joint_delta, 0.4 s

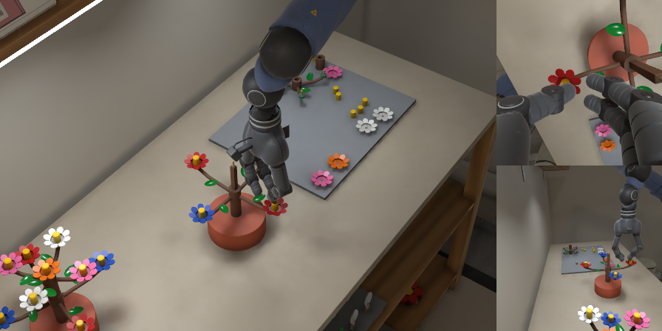R joints 120 10 -115 100 -65 27 -144, 714 87 174, -3 2 -100, 80 -60 -3, 11, tips 0 -16 174, 15 18 179, -15 17 178. Torso joints 551. Base. Camera 306 1153 1390, 27 -65 -71, -93 -36 -3

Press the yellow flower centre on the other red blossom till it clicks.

R497498497506501487506506t500493505i500500500m500500500 B500500500
